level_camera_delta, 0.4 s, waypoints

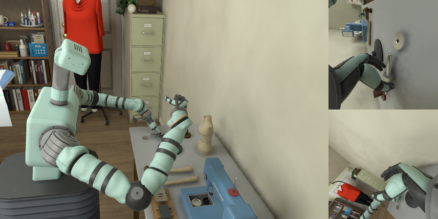R 57 450 1061, -59 -9 80, 79 16 60, 46, tips 13 10 104, 18 69 105, 4 69 105. L 16 837 1422, 60 77 21, -33 0 95, 46, tips 12 -10 104, 18 -69 105, 4 -69 105. Base. Camera 860, 2 43 90, 100 -6 0

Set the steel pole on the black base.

R499500500500500500499t500500500i500500500m500500501 L505507502500500500496t501496500i500503500m500502500 B500500500
